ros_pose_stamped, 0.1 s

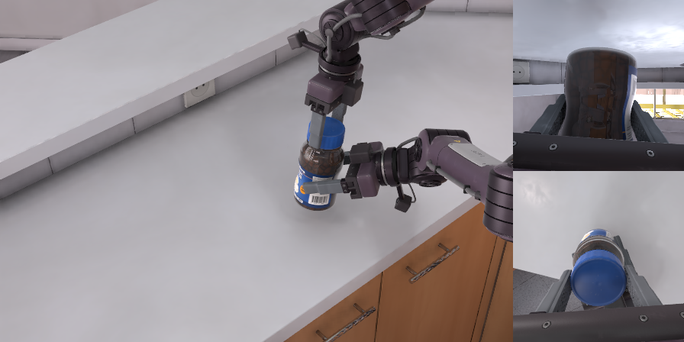R 637 -87 1117, 12 6 -99, -46 -88 -11, 64. L 653 -81 1020, 94 -15 -31, 18 98 9, 73. Camera 613 961 1949, 11 -74 -66, -99 -11 -4
right_pose: {position: {x: 0.6365, y: -0.0867, z: 1.1172}, orientation: {x: -0.968, y: 0.242, z: -0.052, w: 0.045}}
right_gripper: {position: 0.0641}
left_pose: {position: {x: 0.6530, y: -0.0810, z: 1.0195}, orientation: {x: 0.100, y: 0.803, z: -0.017, w: 0.588}}
left_gripper: {position: 0.0735}

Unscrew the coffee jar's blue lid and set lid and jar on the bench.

right_pose: {position: {x: 0.6358, y: -0.0874, z: 1.1185}, orientation: {x: -0.998, y: 0.005, z: -0.059, w: 0.033}}
right_gripper: {position: 0.0541}
left_pose: {position: {x: 0.6528, y: -0.0813, z: 1.0203}, orientation: {x: 0.100, y: 0.801, z: -0.019, w: 0.590}}
left_gripper: {position: 0.0645}
